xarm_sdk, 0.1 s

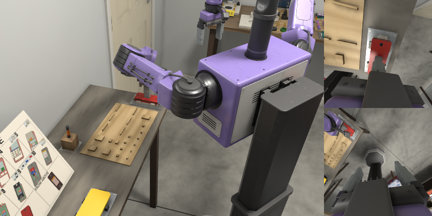R 401 -139 357, 0 0 -100, 0 -100 0, 94. L 572 60 44, 0 0 -100, 63 -78 0, 0. Base. Camera -523 771 962, 64 -47 -61, -57 -82 3
right.set_servo_cartesian([400.5, -138.5, 357.0, -180.0, 0.0, 0.0])
right.set_gripper_position(850)
left.set_servo_cartesian([572.5, 60.5, 44.3, -179.9, 0.0, 39.0])
left.set_gripper_position(0)
base.move(0.0, 0.0, 0.0)

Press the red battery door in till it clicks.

left.set_servo_cartesian([572.6, 60.9, 32.3, -179.9, -0.1, 38.9])
base.move(-0.1, 0.0, 0.0)
